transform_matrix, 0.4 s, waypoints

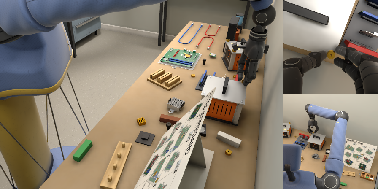R 931 -127 138, 0 0 -100, 17 98 0, 17, tips 0 -20 176, 15 20 177, -15 18 177. Base. Camera 463 -979 662, 4 82 -57, 100 -4 1
matrix: -0.985 0.173 0.002 0.931 0.173 0.985 0.003 -0.127 -0.001 0.003 -1.000 0.138; gripper: 0.017; thumb: 0.000 -0.020 0.176; index: 0.015 0.020 0.177; middle: -0.015 0.018 0.177
base: 0.000 0.000 0.000

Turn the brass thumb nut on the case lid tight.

matrix: -0.786 -0.618 0.006 0.933 -0.618 0.786 0.000 -0.126 -0.005 -0.004 -1.000 0.138; index: 0.015 0.019 0.177; middle: -0.015 0.019 0.177
